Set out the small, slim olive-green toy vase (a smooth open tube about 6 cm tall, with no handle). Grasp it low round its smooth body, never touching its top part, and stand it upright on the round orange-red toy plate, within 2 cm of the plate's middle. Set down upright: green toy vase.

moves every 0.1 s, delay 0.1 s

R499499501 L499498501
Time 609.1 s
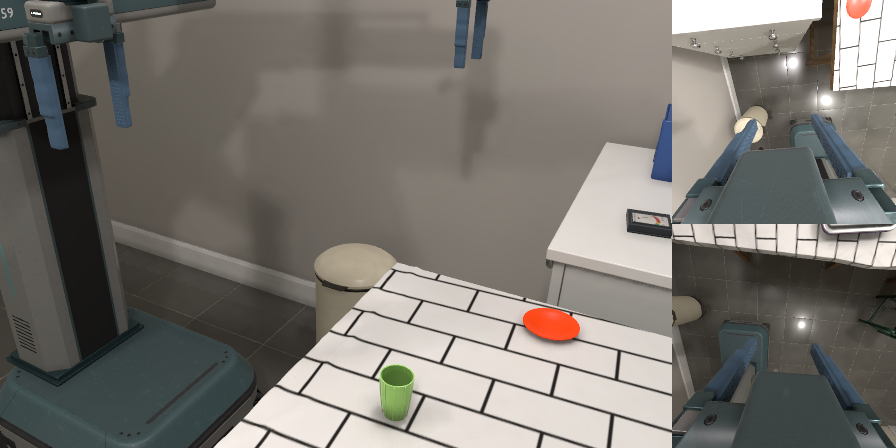C526 R432554419500600500450500413080e416491439 L560554522500600500450500413080e536491532

R504499499499500499500
R510498497498500498500
R522498494497501495500
R534498490496502493500
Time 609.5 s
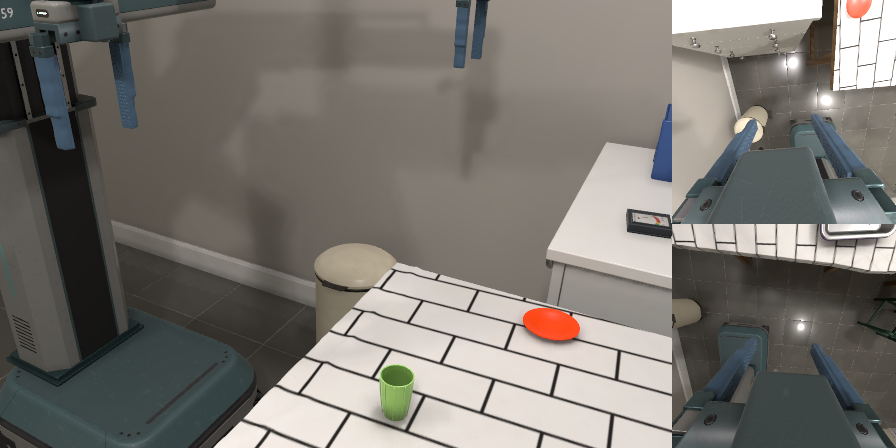C526 R435554418502600498450499413080e417491439 L559554522500600501450500413080e536491532

R544496487494502491500
R550495485493502489500
R552493485492502489500
R553492483492502489500
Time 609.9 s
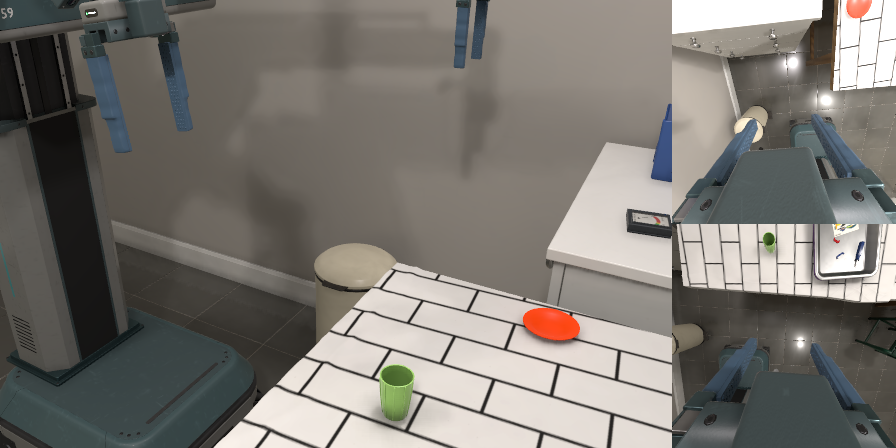C526 R454553412516598489447499415080e426491437 L560554522500600501450500413080e536491532

R553490484492502488500
R552489483492502488500
R551487484492502488500
R551486484493502488500
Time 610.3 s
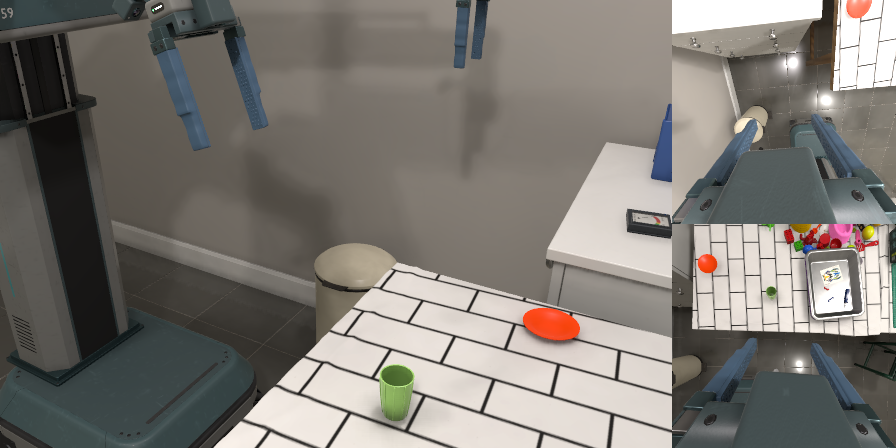C526 R477549405530593477444498417080e438491436 L560554522500600501450500413080e536491532

R550485485493502488500
R549483485492502489500
R548482485492502489500
R546481485492502489500
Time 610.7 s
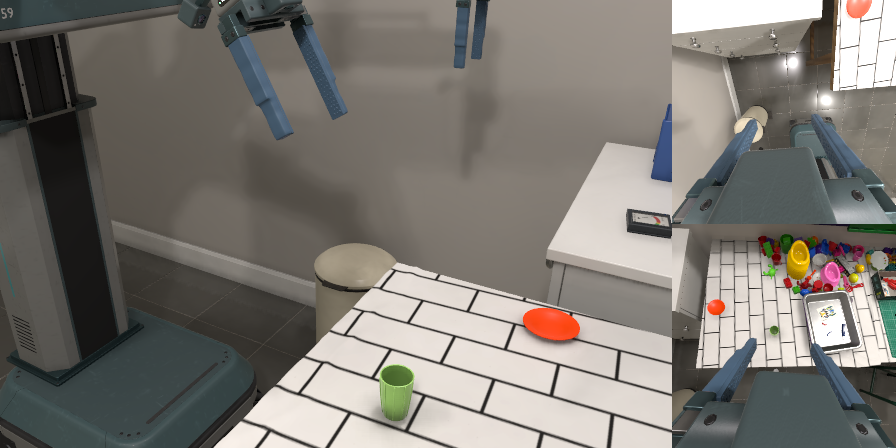C526 R499543398544583467441499419080e450491435 L560554522500600501450500413080e536491532

R542481487493502489500
R536483489494502491500
R527486492495501493500
R518489495497500495500
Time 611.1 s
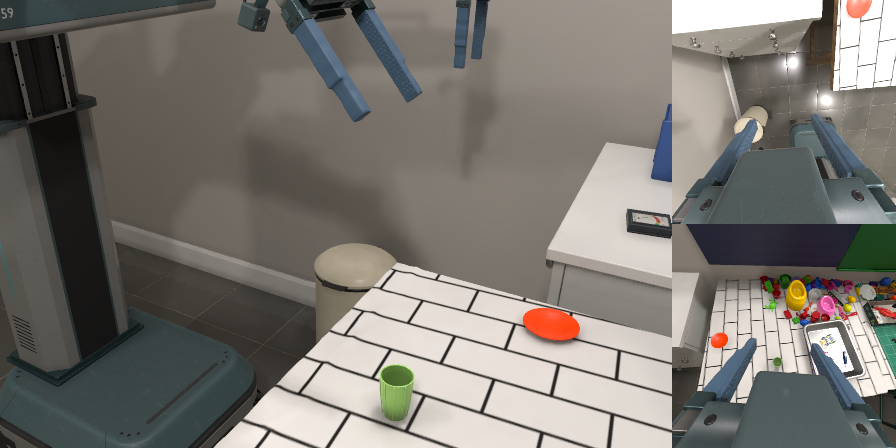C526 R516537392554573458439499421080e461491434 L560554522500600501450500413080e536491532

R509493497498500497500 L499498500
hold
hold
hold
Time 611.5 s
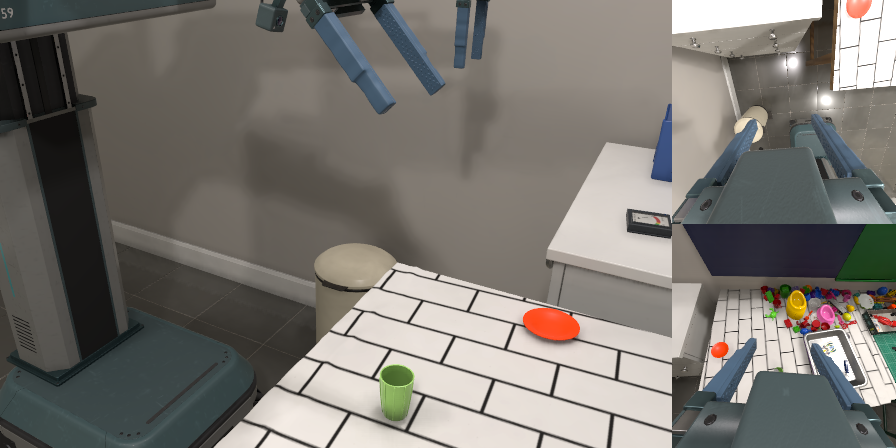C526 R520535391556570456439500421080e464491433 L560554522500600501450500413080e536491532

hold
hold
R498497501500500499500
hold
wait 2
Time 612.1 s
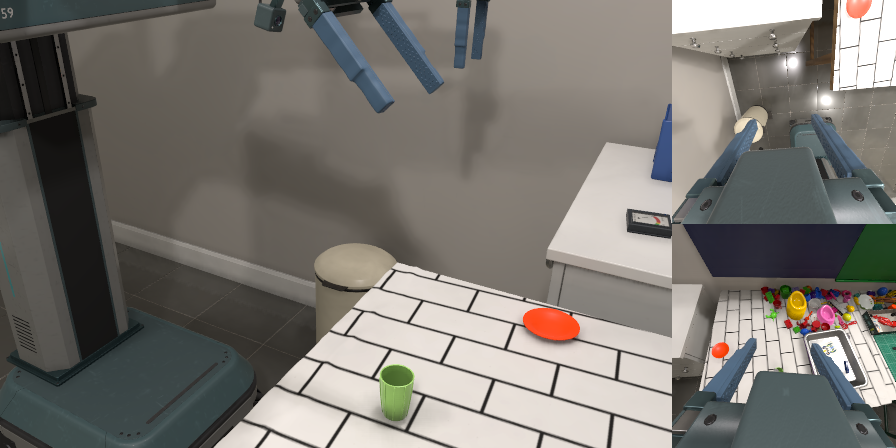C526 R519535391557570456439500421080e463491434 L560554522500600501450500413080e536491532

R499499500 L499499501
R499502501 L499501501
R499506501e501507500 L499505501e501507500
R499510501e501512500 L500510500e501512500
R499514500e500516500 L500514500e501516500
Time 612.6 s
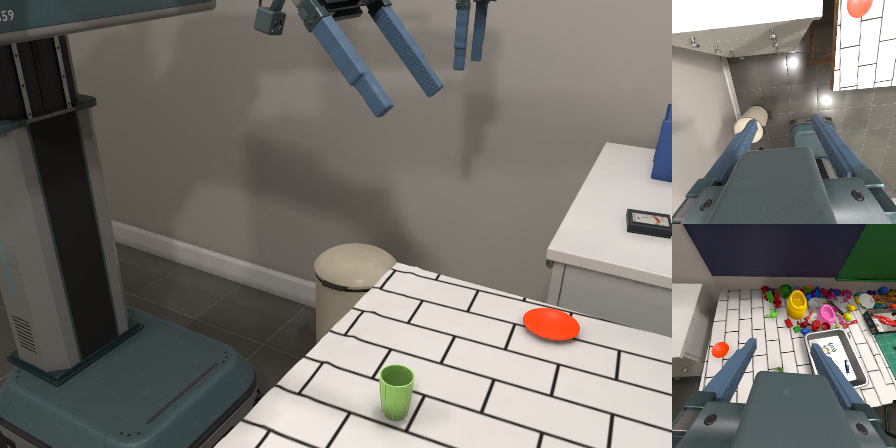C526 R519536391557570456439500421080e464492434 L559555522500600501450500413080e536492532

R499518500e501519500 L499518500e500519500
R499521500e501522499 L499521501e500522500
R499525501e502523499 L499525501e500523500
R499528501e504523498 L499528501e500523500
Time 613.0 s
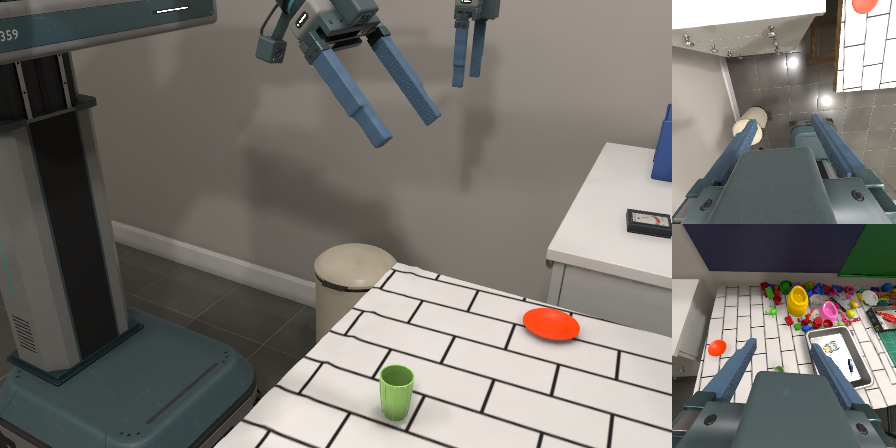C526 R519544391557570456439500421080e463500433 L560563522500600500450500413080e536500532

R499527501e503523498 L499528500e500523500
R499524500e501522499 L499527500e500522500
R499524500e501523500 L499528500e500523500
R499524500e501523500 L499527501e500523500
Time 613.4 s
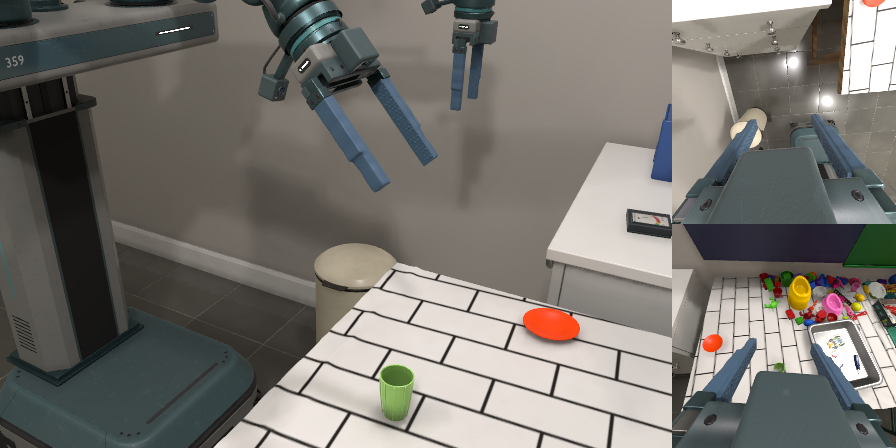C526 R519555391556571457439500421080e464510433 L560573522500600500450500413080e536510532

R499523501e501522500 L499527501e501522500
R499523501e501523500 L499527501e501523500
R499524501e501523500 L499527500e501523500
R499524500e502522499 L500527500e501522500
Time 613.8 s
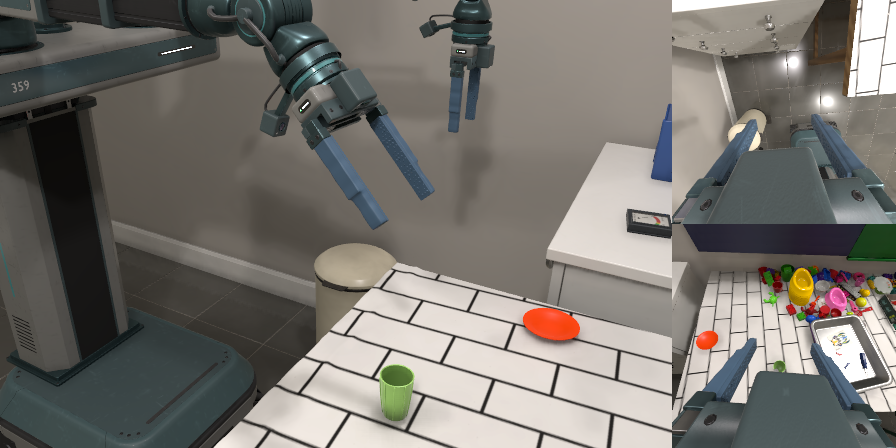C526 R519565391556571457439500421080e464520433 L559583522500600500450500413080e536520532

R499524500e502523499 L500527500e501523500
R499524500e502523499 L499527501e500523500
R499524501e502523500 L499527501e500523500
R499524501e502523500 L499527501e500523500
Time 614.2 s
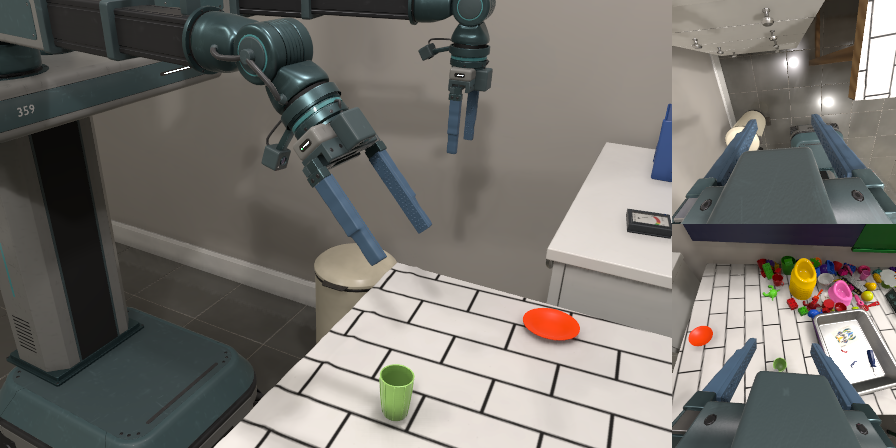C526 R519575391556571457439500421080e464530433 L560593522500600500450500413080e536530532

R500524501e502523500 L499527500e501523500
R500524500e502522499 L499527500e500522500
R499525500e502522499 L499528500e501522500
R499524500e501523500 L500527501e501523500
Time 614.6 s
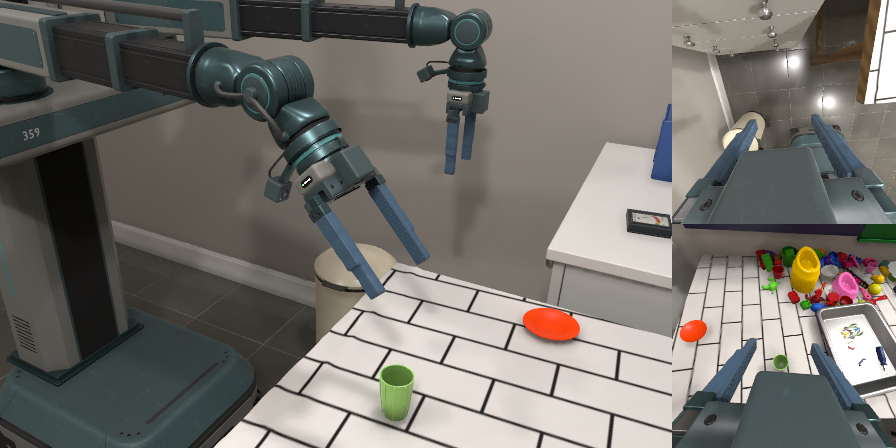C526 R519585391556571457439500421080e464540433 L559603522500600500450500413080e536540532

R499524501e501522500 L500527501e501522500
R499524501e501522500 L499527500e500522500
R499525501e501523499 L499528500e500523500
R499524500e501523499 L499528500e500523500
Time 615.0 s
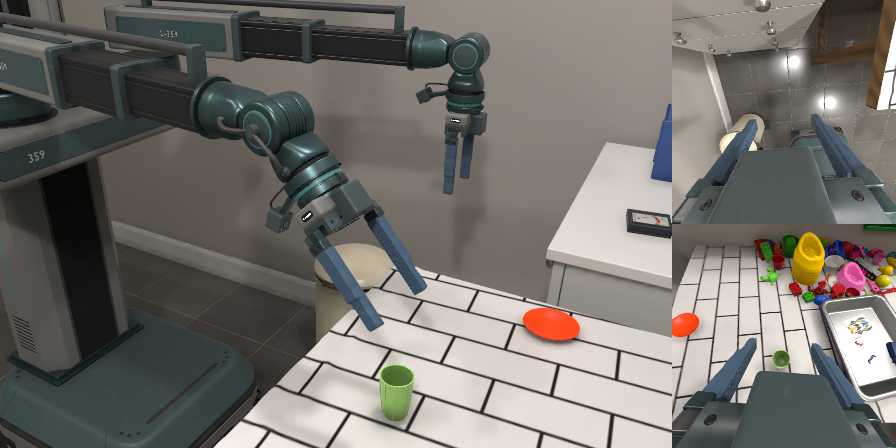C526 R519595391556571457439500421080e464550433 L560613522500600500450500413080e536550532

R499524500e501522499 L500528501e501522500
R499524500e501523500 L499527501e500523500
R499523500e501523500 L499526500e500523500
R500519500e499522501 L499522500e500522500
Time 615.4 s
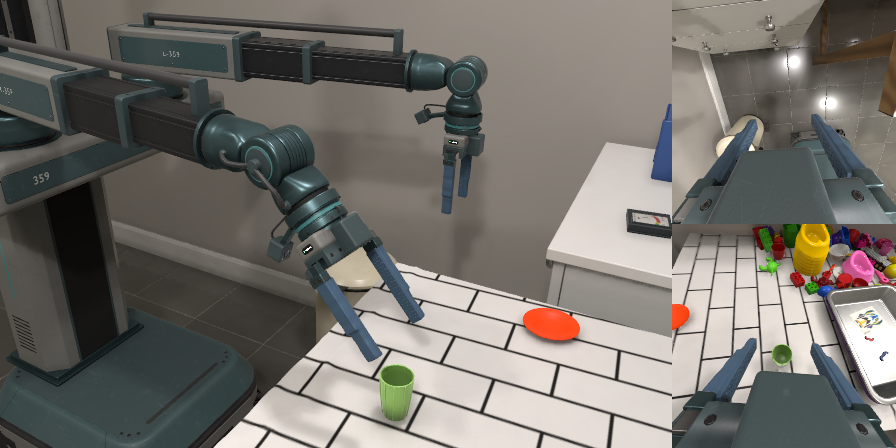C526 R519604391556571457439500421080e464560433 L560622522500600500450500413080e536560532

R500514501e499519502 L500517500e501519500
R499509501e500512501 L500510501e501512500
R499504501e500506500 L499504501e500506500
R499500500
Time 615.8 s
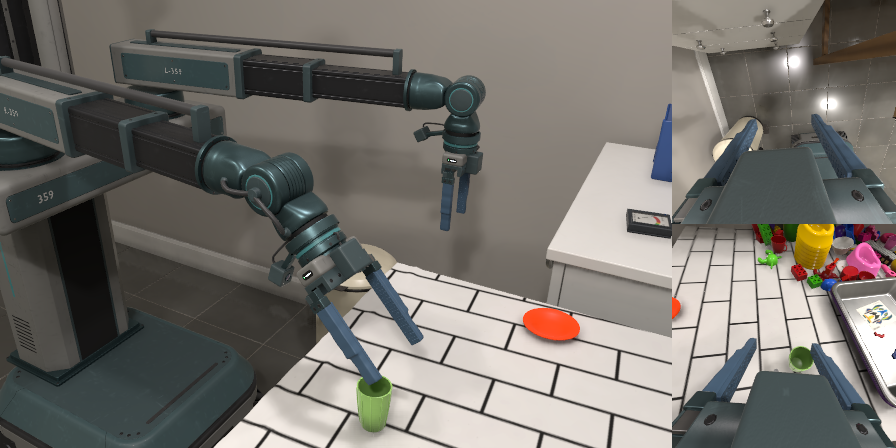C526 R519612391557570456439500421080e463568434 L560631522500600500450500413080e536568532

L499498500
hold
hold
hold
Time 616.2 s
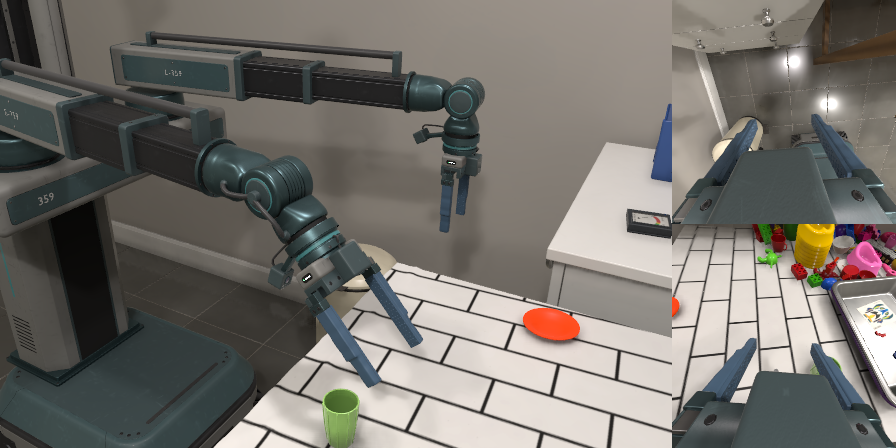C526 R519613391557570456439500421080e463569433 L559632522500600501450500413080e536569532

R483498490500503500500
R467498479500506500500
R460498474500506500500
R464498477500505500500
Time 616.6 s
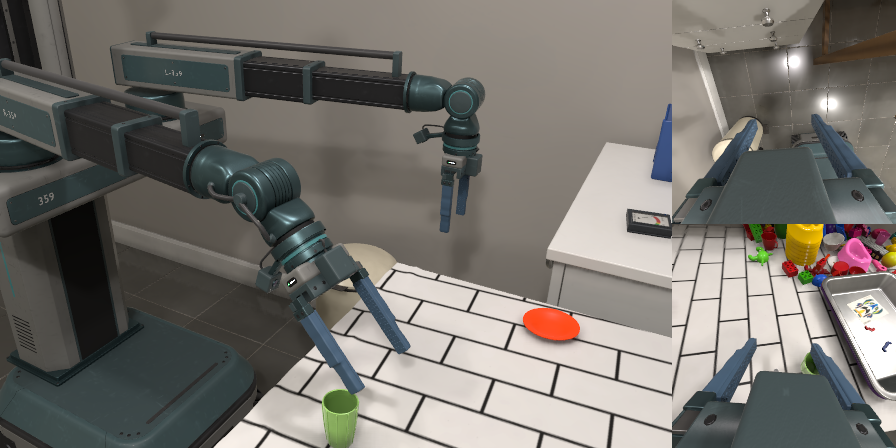C526 R513613387555570454436500423080e458569431 L559632522500600500450500413080e536569532

R477498486500504500500
R491498495
hold
hold
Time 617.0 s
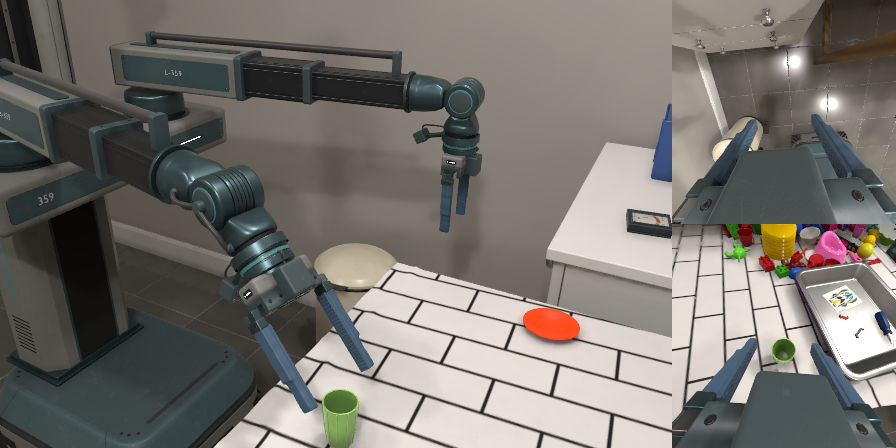C526 R503613380553570451432500427080e451569428 L559632522500600501450500413080e536569532

hold
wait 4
R500500501 L500500500
R500506501e501508500 L500506500e501508500
R500515500e502516499 L500515501e500516500
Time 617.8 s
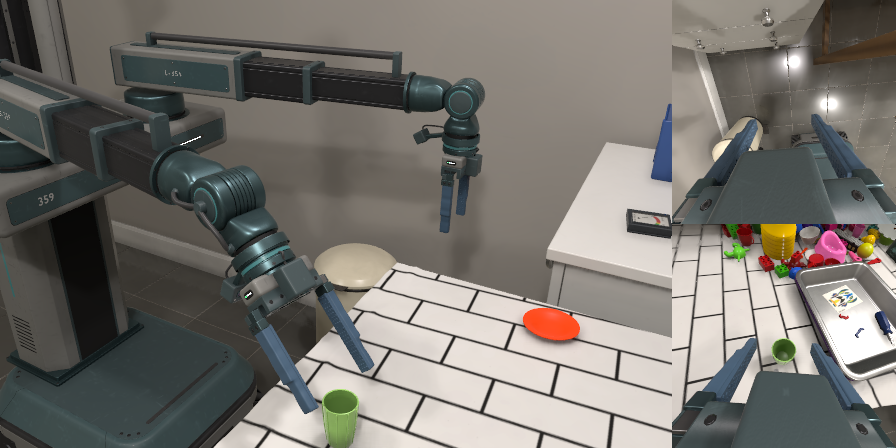C526 R503613380552570451432500427080e451569428 L560632522500600501450500413080e536569532

R499523500e502522499 L499523501e500522500
R499526500e502523498 L499527501e500523500
R499525500e502523499 L499526500e500523500
R500521500e501522500 L500523500e500522500
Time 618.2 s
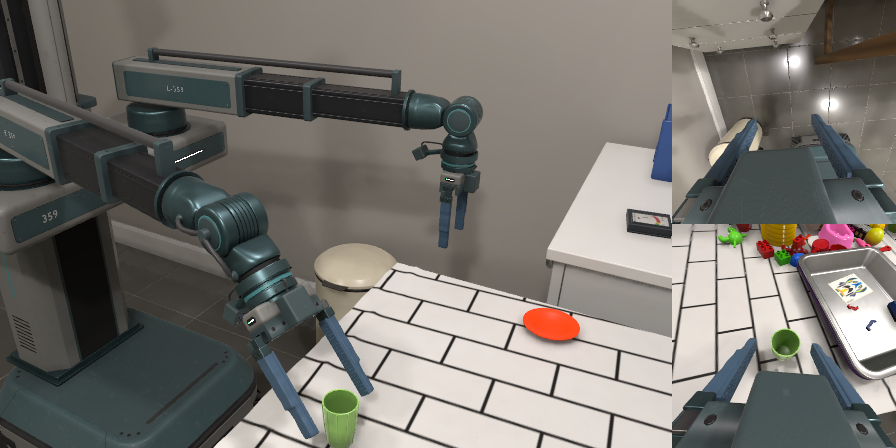C526 R503623380552571452432500427080e452577427 L559642522500600501450500413080e536577532

R500514501e499518502 L500516500e500518500
hold
R499498501
L499497501
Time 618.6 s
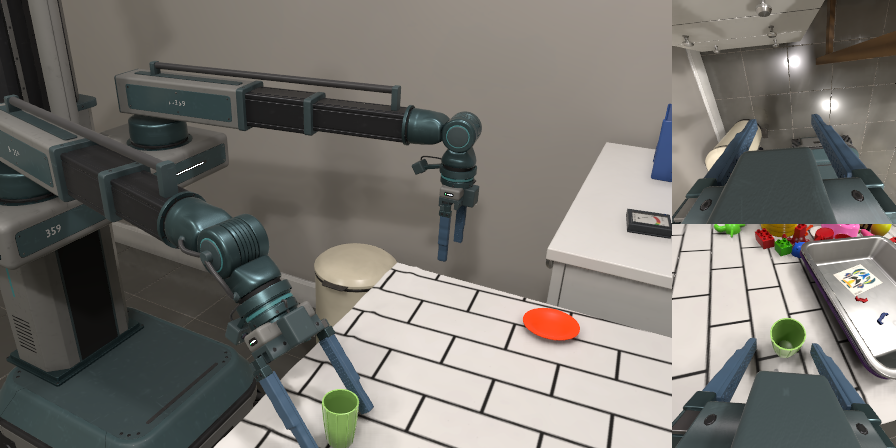C526 R503629380552570451432500427080e452585428 L560648522500600501450500413080e536585532

R499498500
hold
R499498500500500500460
R498498501499500500460
R497498501499500500460
